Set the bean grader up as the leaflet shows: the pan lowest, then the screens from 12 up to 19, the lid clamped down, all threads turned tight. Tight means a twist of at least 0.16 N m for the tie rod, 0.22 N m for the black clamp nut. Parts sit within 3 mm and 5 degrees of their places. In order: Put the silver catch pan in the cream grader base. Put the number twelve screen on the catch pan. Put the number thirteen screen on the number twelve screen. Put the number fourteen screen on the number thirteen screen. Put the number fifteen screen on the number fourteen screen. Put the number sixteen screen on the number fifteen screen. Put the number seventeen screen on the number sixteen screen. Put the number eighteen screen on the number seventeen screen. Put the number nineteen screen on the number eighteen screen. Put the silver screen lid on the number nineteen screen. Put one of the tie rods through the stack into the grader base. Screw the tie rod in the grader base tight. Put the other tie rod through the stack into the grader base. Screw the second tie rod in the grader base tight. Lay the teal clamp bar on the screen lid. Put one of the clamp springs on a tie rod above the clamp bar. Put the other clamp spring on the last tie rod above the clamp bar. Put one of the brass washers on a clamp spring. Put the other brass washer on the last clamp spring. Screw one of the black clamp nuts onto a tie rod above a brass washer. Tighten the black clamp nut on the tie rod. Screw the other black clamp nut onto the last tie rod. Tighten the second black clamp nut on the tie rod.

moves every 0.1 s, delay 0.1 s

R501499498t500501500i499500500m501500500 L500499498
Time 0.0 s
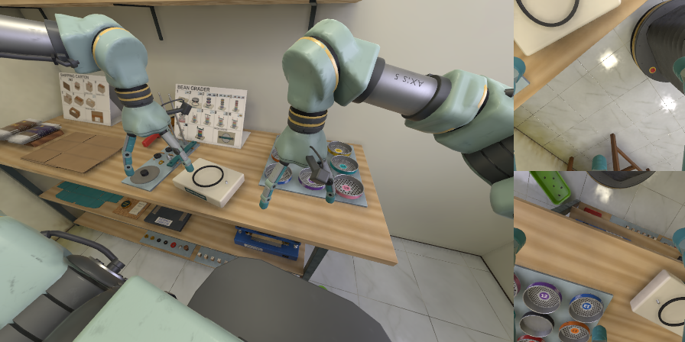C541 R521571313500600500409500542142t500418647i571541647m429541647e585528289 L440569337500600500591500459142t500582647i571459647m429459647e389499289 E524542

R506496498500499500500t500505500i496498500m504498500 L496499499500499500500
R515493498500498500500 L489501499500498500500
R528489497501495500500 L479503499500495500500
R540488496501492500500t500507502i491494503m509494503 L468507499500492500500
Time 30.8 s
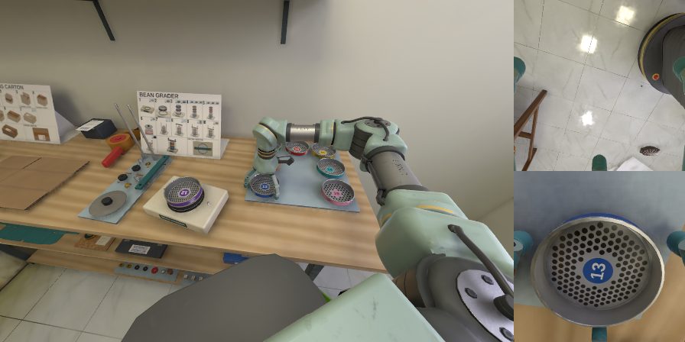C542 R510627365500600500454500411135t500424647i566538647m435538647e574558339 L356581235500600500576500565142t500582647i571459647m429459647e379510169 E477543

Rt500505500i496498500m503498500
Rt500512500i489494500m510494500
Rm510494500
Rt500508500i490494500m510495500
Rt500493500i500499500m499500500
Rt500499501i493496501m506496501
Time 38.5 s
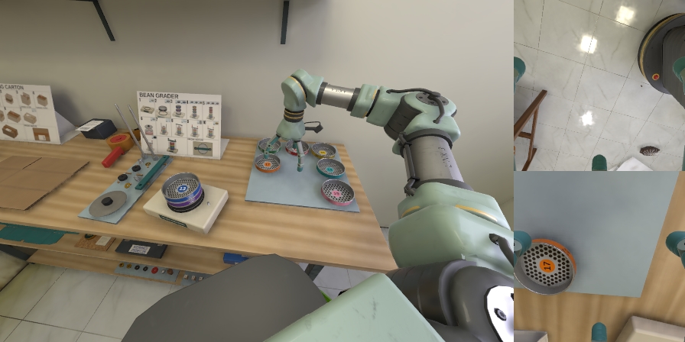C542 R532598375499600500446500416136t500423646i566538647m434538646e589541332 L356581235500600500576500565142t500582647i571459647m429459647e379510169 E477543

R567519521500504500500
R568520521500504500500
R567520521501503500500
R565519520501503499500
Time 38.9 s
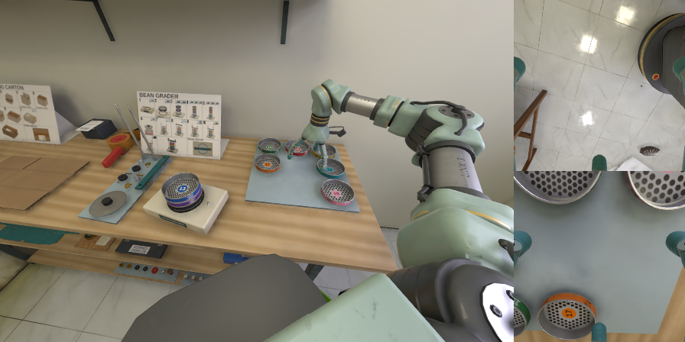C542 R557606382499600499442499418136t500423646i566538647m434538646e600546327 L356581235500600500576500565142t500582647i571459647m429459647e378510169 E477543

R558517518
R548515514500502499500
R535513511
R525511507501501500500
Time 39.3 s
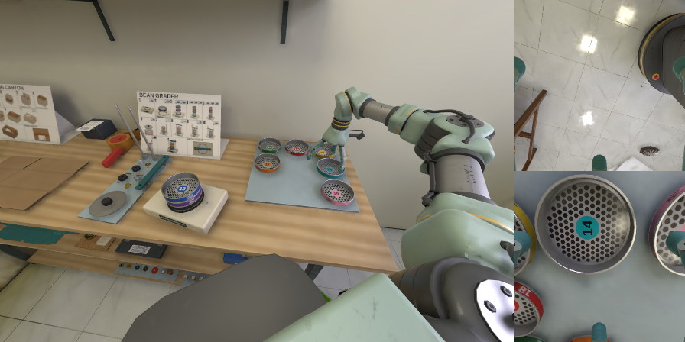C542 R580614390500600499440499420136t500423646i566538647m434538646e604550324 L356581235500600500576501565142t500582647i571459647m429459647e378510169 E477543

R515510504501501500500
R507510501
R502507500
hold
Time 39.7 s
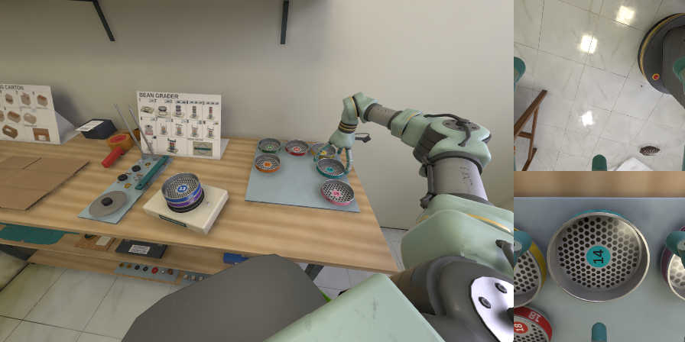C542 R585618391500600500439500421136t500423646i566538647m434538646e604552324 L356581235500600500576501565142t500582647i571459647m429459647e378510169 E477543

R500499499
hold
hold
hold
hold
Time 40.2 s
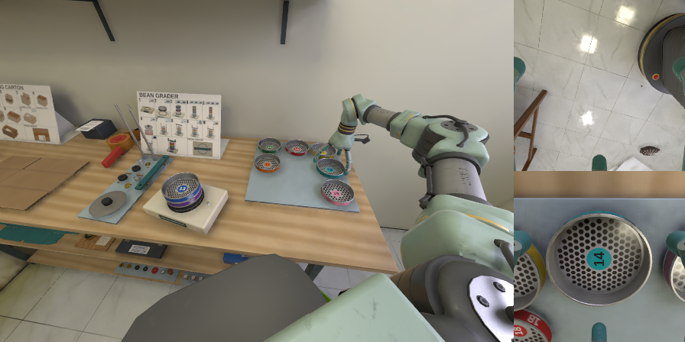C542 R585619392500600500439500421136t500423646i566538647m434538646e604552324 L356581235500600500576501565142t500582647i571459647m429459647e378510169 E477543

R499499499
hold
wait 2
R499504498
R499509498
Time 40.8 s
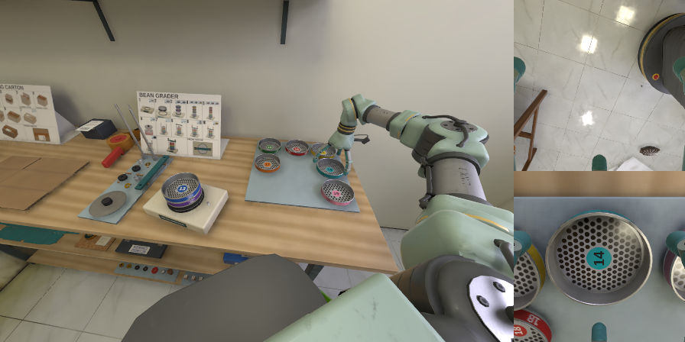C542 R585619391500600500439500421136t500423646i566538647m434538646e604552324 L356581235500600500576501565142t500582647i571459647m429459647e378510169 E477543

R499515499
R500516499
R500515499
R500510499
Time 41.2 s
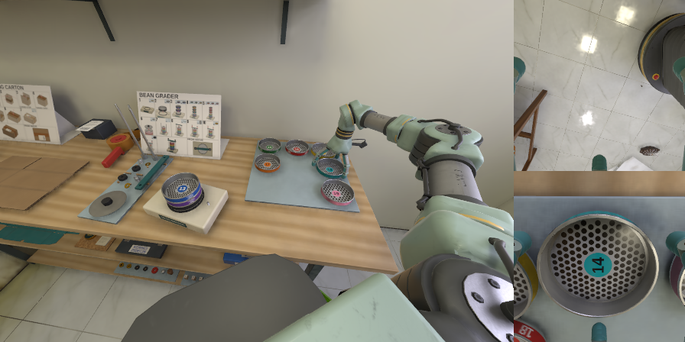C542 R585624391500600500439500421136t500423646i566538647m434538646e604554324 L356581235500600500576501565142t500582647i571459647m429459647e378510169 E477543

R500505499
hold
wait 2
Rt500510500i493496500m508496500
Rt500514500i490494500m511494500
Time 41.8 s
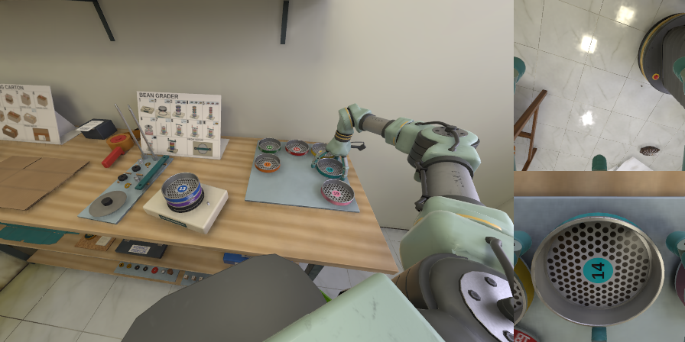C542 R585627391500600500439500421136t500423646i566538647m434538646e604555324 L356581235500600500576501565142t500582647i571459647m429459647e378510169 E477543

Ri491495500m511494500
Rt500507500i492496500m504498500
Rt500495501i498499501m503498501
Rt500500501i491495501m510494501
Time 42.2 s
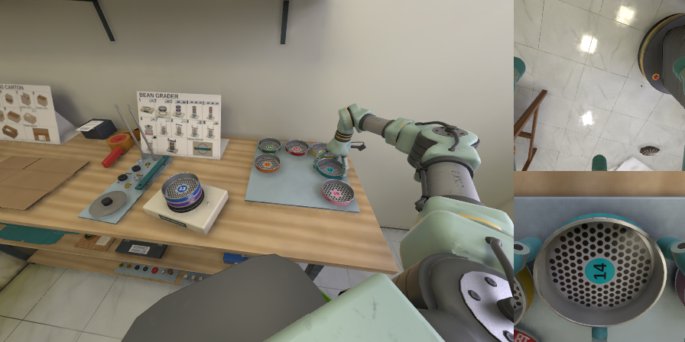C542 R585627391500600500439500421115t500435646i557533647m442534646e604555324 L356581235500600500576501565142t500582647i571459647m429459647e378510169 E477543

Rt500507502i485491501m518489501
Rt500512502i482490501m519489501
R500493499
R500483499
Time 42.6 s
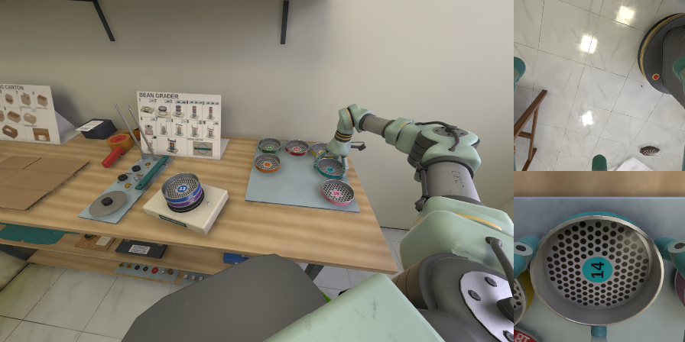C542 R585627391500600500439500421113t500433648i555531647m445531647e604555324 L356581235500600500576501565142t500582647i571459647m429459647e378510169 E477543

R498469498500501500500
R495454495500504500500
R488446489500508500500t500512501
R479444482500512500500
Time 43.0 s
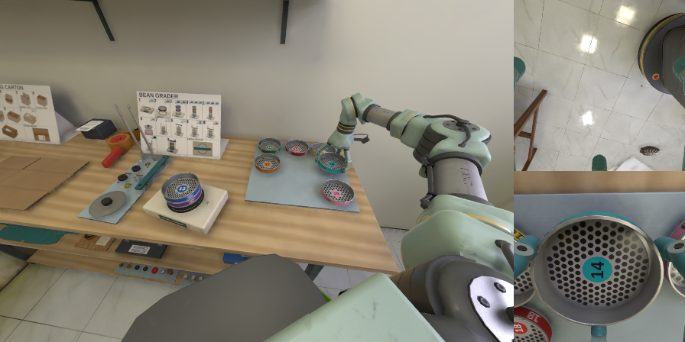C542 R583615390500600500437500423113t500432648i555531647m445531647e605552323 L356581235500600500576501565142t500582647i571459647m429459647e378510169 E477543

R470448475500514500500
R465452471500516500500
R462456468500516500500
R461459468499516500500
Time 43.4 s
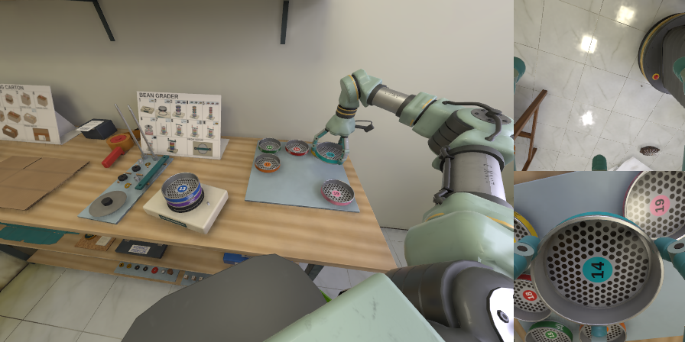C542 R571595381500600501422501437113t500433648i555531647m445531647e608543320 L356581235500600500576501565142t500582647i571459647m429459647e378510169 E477543

R464463470499513501500
R469469474499510501500e494485502
R476477479499507501500
R483484485499505500500
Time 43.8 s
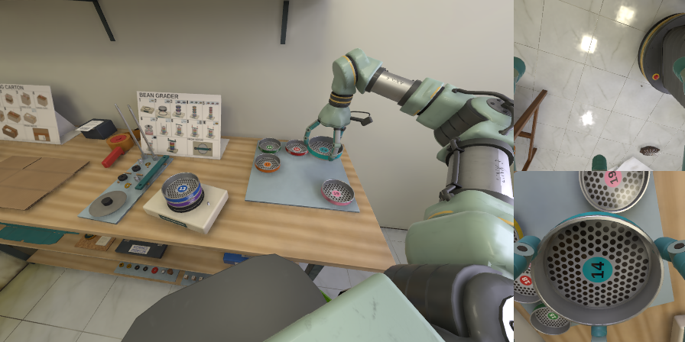C542 R559583371500600500414500449113t500433648i555531647m445531647e607538320 L356581235500600500576501565142t500582647i571459647m429459647e378510169 E477543

R490491491
R496495495
hold
hold
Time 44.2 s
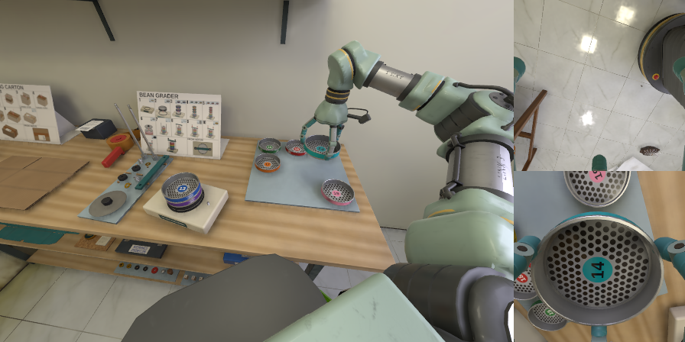C542 R556581369500600500413500451113t500433648i555531647m445531647e606537321 L356581235500600500576501565142t500582647i571459647m429459647e378510169 E477543

hold
B500500503
B499499510
B499498520
Rt500511501m517489500 B498497531
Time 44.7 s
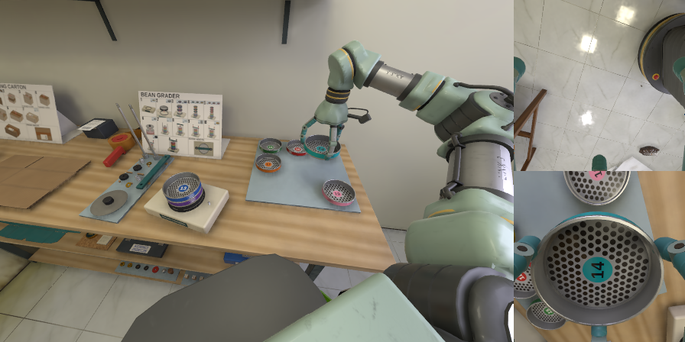C542 R557581369500600500413500451113t500433648i555531647m445531647e605537322 L356581235500600499576501565142t500582647i571459647m429459647e379510168 E477543

B498496542
B497495551
B497494559
B496493567
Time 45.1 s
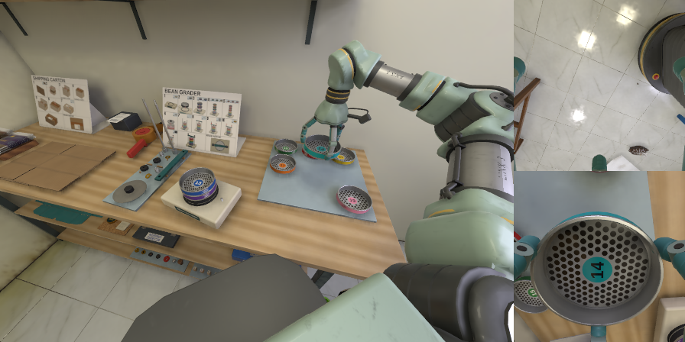C542 R557581369500600500413500451113t500432648i555531648m445531647e606537321 L356581235500600500576501565142t500582647i571459647m429459647e378510169 E477543

B496492573
B496492577
B496492580
B496492581
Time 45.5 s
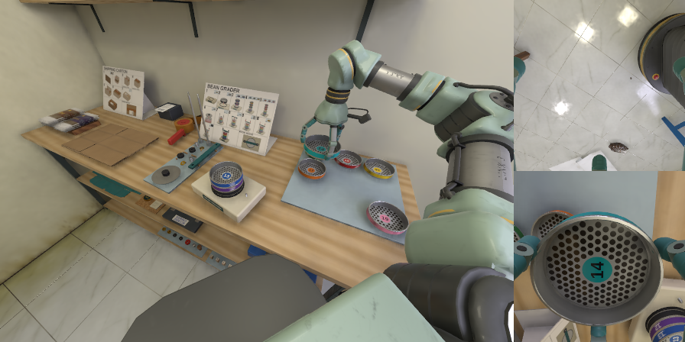C542 R557581369500600500413500451113t500432648i555531648m445531647e606537321 L356581235500600500576500565142t500582647i571459647m429459647e378510169 E477543

Ri484490500 B495492581
B495492579
B496492576
B497492571
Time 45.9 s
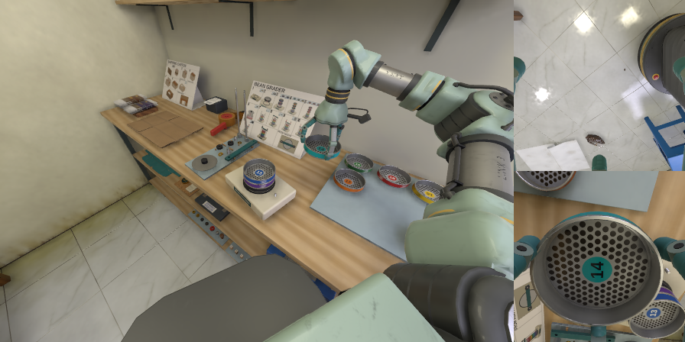C542 R557581369500600500413500451113t500432648i555531647m445531647e606537321 L356581235500600500576500565142t500582647i571459647m429459647e379510169 E477543

B497493566
B497494558
B497495549
R500498499501500500500 B497496539
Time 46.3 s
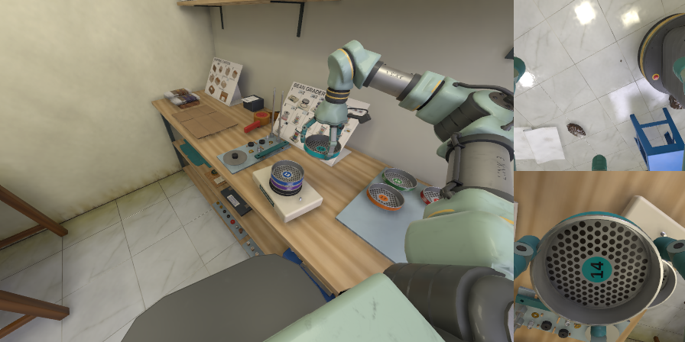C542 R556582369500600500413500451113t500432648i555530647m445531647e606537321 L356581235500600500576500565142t500582647i571459647m429459647e378510169 E477543

B498497530
B499498519
hold
hold
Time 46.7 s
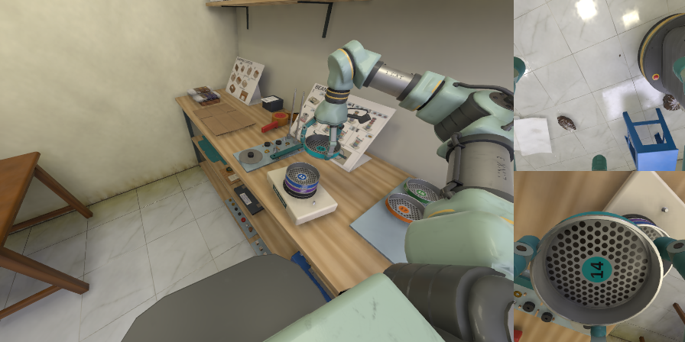C542 R556581369500600500413500451113t500432648i555530647m445531647e606537321 L356581235500600500576500565142t500582647i571459647m429459647e378510169 E477543

hold
hold
hold
E498500
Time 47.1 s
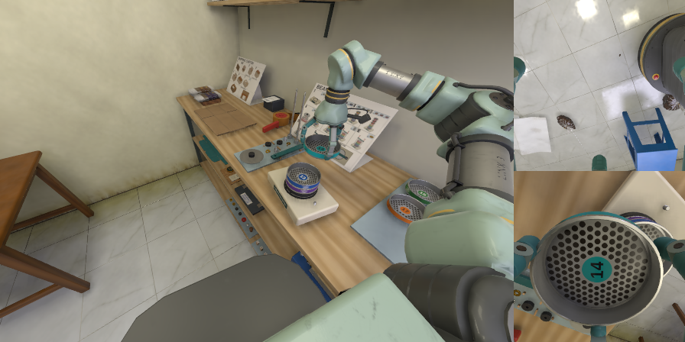C542 R556581369500600500413500451113t500432648i555530647m445531647e606537321 L356581235500600500576501565142t500582647i571459647m429459647e378510169 E477543

E482498
E453494
E419489
E390485
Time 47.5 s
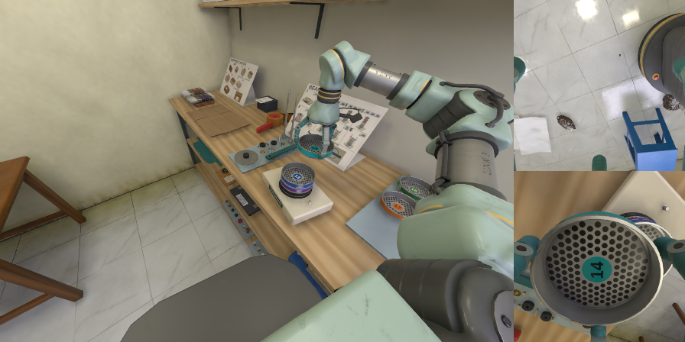C542 R547582372500600500416500446113t500432648i555530647m445531647e600537327 L356581226500600500572501570142t500582647i571459647m429459647e382510161 E473542

E374483
E375484
E393486
E426491
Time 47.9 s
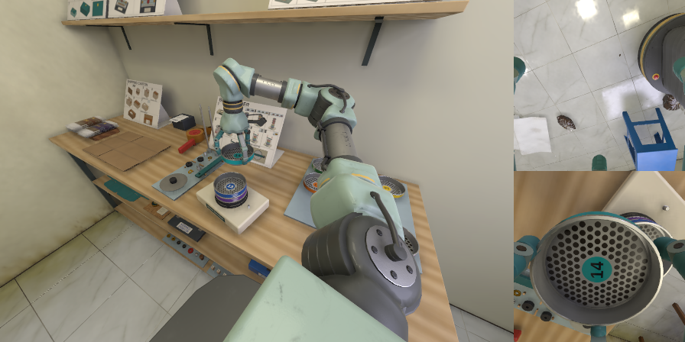C538 R473583377500600500451500413113t500432648i555530647m445531647e541539361 L373583157500600499531501595142t500582647i571459647m429459647e427512113 E445538

hold
hold
hold
hold
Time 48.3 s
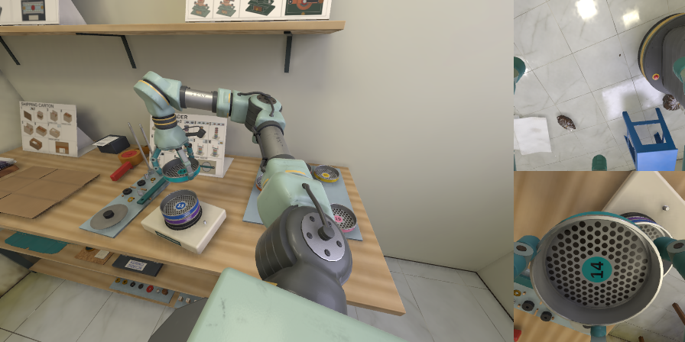C536 R436584365500600500475500403113t500432648i555530647m445531647e505539367 L394584127500600499505501600142t500582647i571459647m429459647e457513098 E430537

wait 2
R501499499
R501501494500501500500m516489500
R500503487500503500500
R499507476500506500500
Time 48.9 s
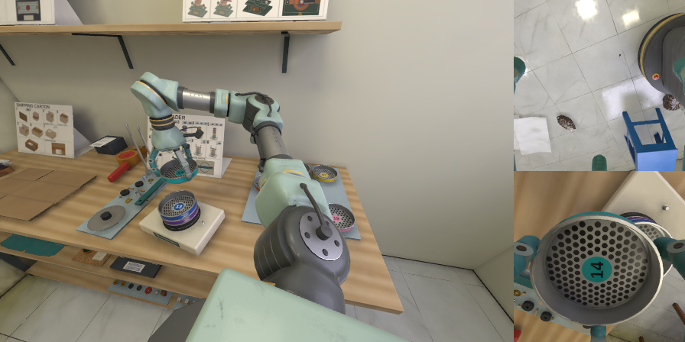C536 R435585363500600500475500403113t500432647i555530647m444530647e504540367 L395584127500600499505501600142t500582647i571459647m429459647e458513098 E430537

R498510468500509500500
R498515465499511500500
R498519467499511501500
R499522475499509501500
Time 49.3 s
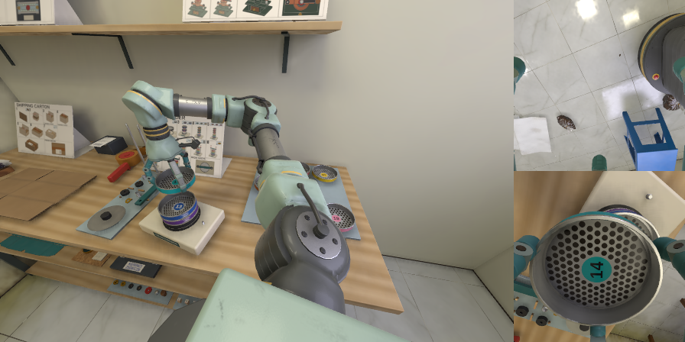C536 R434588354500600500466500406113t500432647i555530647m444530647e502542367 L395584127500600499505501600142t500582647i571459647m429459647e458513098 E430537

R500523484500507500500
R501519493
R501514498i485490500m517490500
R501507500
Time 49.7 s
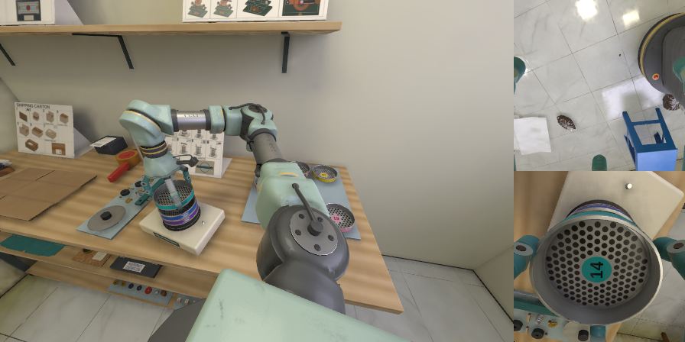C536 R434597347500600500457500410113t500432647i555530647m444530647e501547368 L395584127500600499505501600142t500582647i571459647m429459647e458513098 E430537

R502503500
hold
hold
hold
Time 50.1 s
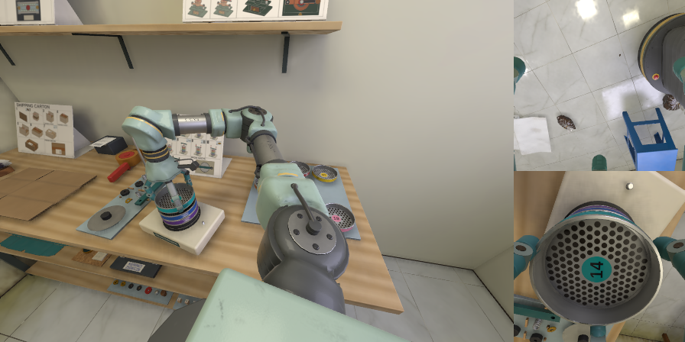C536 R434599347500600500457500410113t500432647i555530647m445530647e501548368 L395584127500600499505501600142t500582647i571459647m429459647e458513098 E430537

R500502499
R499506499
R499508499
R500508499
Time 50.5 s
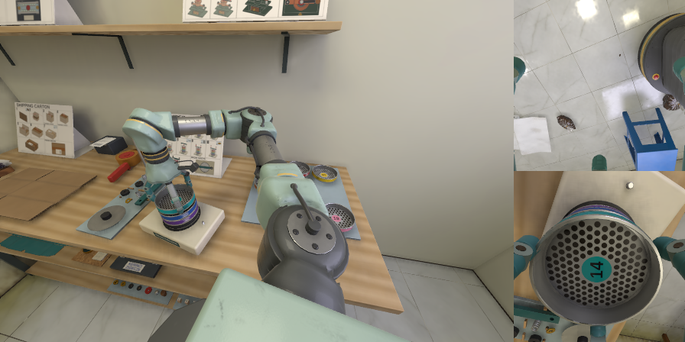C536 R434601347500600500457500410113t500432647i555530647m445530647e500549368 L395584127500600499505501600142t500582647i571459647m429459647e458513098 E430537

hold
R501501500
R501499500
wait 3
Rt500509502i489493501m512492501
R501498500t500503501i496498501m504497501
Rt500499500i501500500m499500500
R501496500t500498500i502501500m498501500
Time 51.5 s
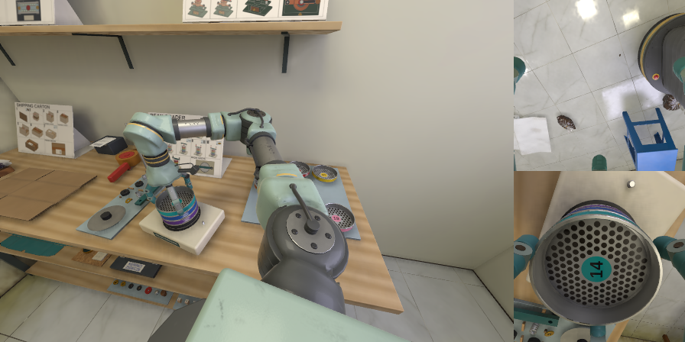C536 R434602347500600500457500410115t500430648i556530648m444530647e500549368 L395584127500600499505501600142t500582647i571459647m429459647e458513098 E430537

R501489500t500497500i503502500m497502500
R502479501t500496500i503502500m497502500
R508471507t500494500i508506500m492506500
R517468515t500496499
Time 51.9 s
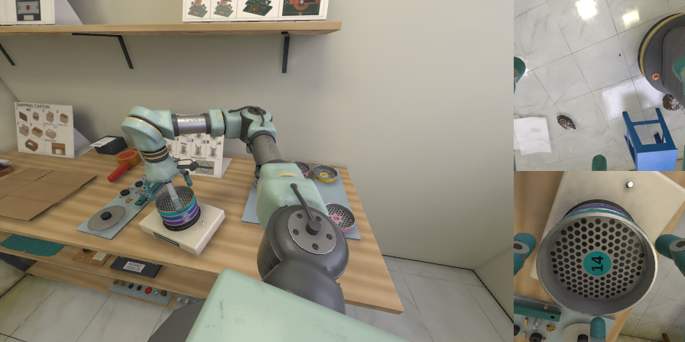C536 R434596348500600500457500410126t500425647i560533648m439533647e501547368 L395584127500600499505501600142t500582647i571459647m429459647e458513098 E430537

R531470529i505504499
R542476540t500500499i502502499
R550485548m500501500
R552494551
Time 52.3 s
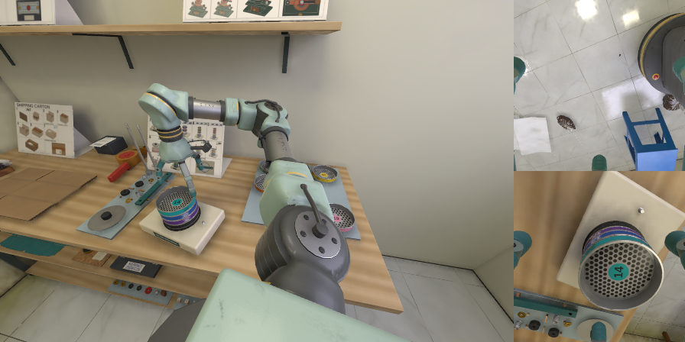C536 R445588358500600500457500410135t500424646i565537647m434537647e511544369 L395584127500600500505500600142t500582647i571459647m429459647e458513098 E430537

R551506551
R549514550
R549520549
R549521548
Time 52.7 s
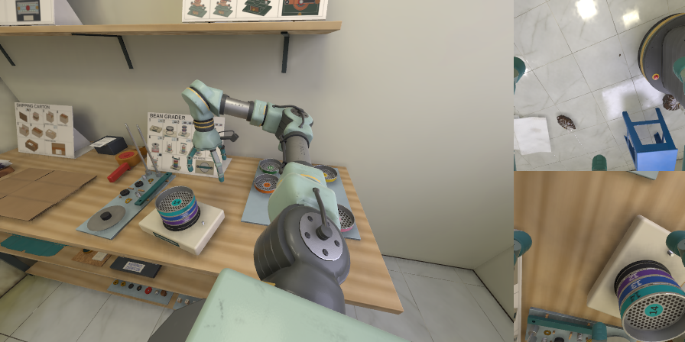C536 R463591376500600499457499410136t500424646i566538647m434538647e529549368 L394584127500600499505501600142t500582647i571459647m429459647e457513098 E430537

R549522548
R549522548
R549521549
R548521548
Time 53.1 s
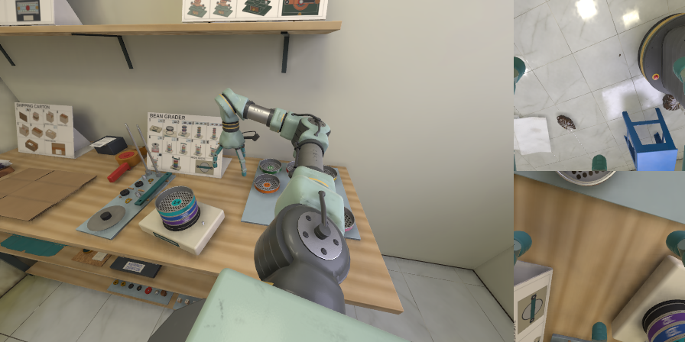C536 R480599394500600499457499410136t500424646i566538647m434538647e541554365 L394584127500600499505501600142t500582647i571459647m429459647e457513098 E430537

R546519546
R543518542
R540516538
R536515535e500504500
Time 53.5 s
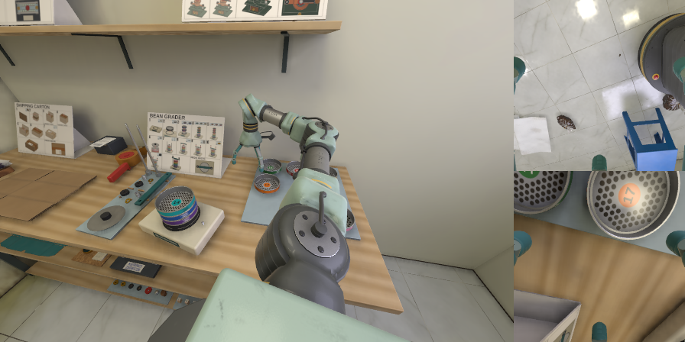C536 R497607411500600499457499410136t500424646i566538647m434538647e547557363 L394584127500600499505501600142t500582647i571459647m429459647e457513098 E430537

R533514532
R530513529
R527511526
R524510524
